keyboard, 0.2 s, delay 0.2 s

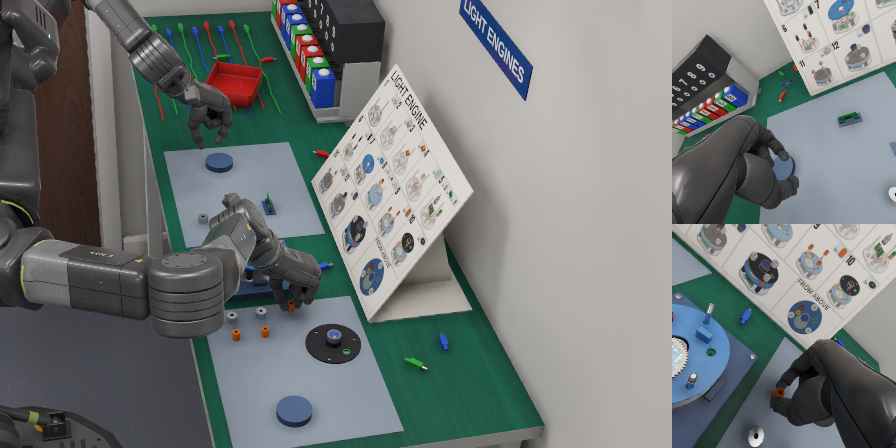R 19 1219 1373, 0 100 0, 94 0 35, 1, tips 15 34 125, 16 56 126, 7 45 63, -10 43 56, -22 42 51. L -156 1134 1731, 0 100 0, -82 0 -57, 11, tips 15 -28 124, 15 -66 125, 6 -43 74, -10 -40 66, -21 -39 59. Base. Camera 1246, 5 60 79, 100 -8 0

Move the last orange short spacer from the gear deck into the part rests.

R> d1 f1 x1
